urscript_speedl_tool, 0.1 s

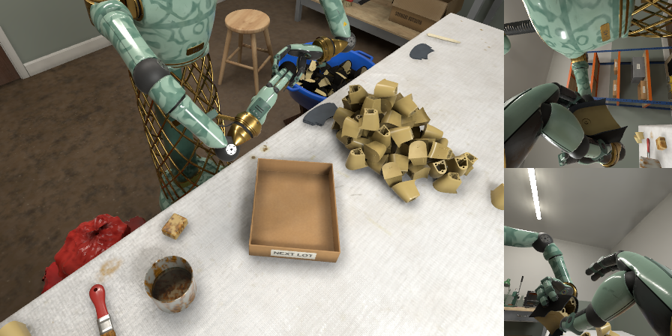R 55 474 665, 36 19 91, 56 -83 -5, 68, tips 13 -1 104, 18 80 105, 3 80 105. L 80 496 733, -50 48 -72, 80 57 -18, 38, tips 13 -8 104, 18 -60 105, 3 -58 105. Camera 716, 0 76 65, 100 0 0

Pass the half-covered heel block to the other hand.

speedl(in_tool([0.000, 0.000, 0.000, 0.00, 0.00, 0.00]), a=5) # right
rq_move(40) # right
set_thumb([0.000, 0.000, 0.000]) # right
set_index([0.000, 0.000, 0.000]) # right
set_middle([0.000, 0.000, 0.000]) # right
speedl(in_tool([0.000, 0.000, 0.000, 0.00, 0.00, 0.00]), a=5) # left
rq_move(182) # left
set_thumb([0.000, 0.000, 0.000]) # left
set_index([0.000, 0.000, 0.000]) # left
set_middle([0.000, 0.000, 0.000]) # left
